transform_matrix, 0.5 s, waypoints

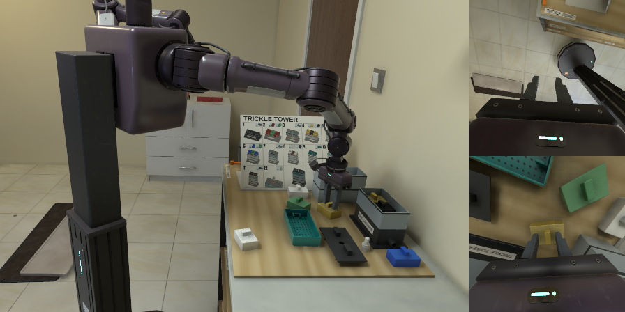R 532 -388 53, 0 0 -100, 30 95 0, 34. L 384 258 335, 0 0 -100, -55 -83 0, 34. Base. Camera -451 -916 584, 66 67 -34, 73 -69 5
right matrix: -0.953 0.301 0.003 0.532 0.301 0.953 -0.003 -0.388 -0.004 -0.003 -1.000 0.053; gripper: 0.034
left matrix: 0.833 -0.554 0.005 0.384 -0.554 -0.833 0.003 0.258 0.002 -0.005 -1.000 0.335; gripper: 0.034
base: 0.000 0.000 0.000

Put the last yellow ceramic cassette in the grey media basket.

right matrix: -0.954 0.301 0.004 0.532 0.301 0.954 -0.004 -0.387 -0.005 -0.003 -1.000 0.052; gripper: 0.000
left matrix: 0.833 -0.554 0.004 0.383 -0.554 -0.833 0.002 0.258 0.002 -0.004 -1.000 0.335
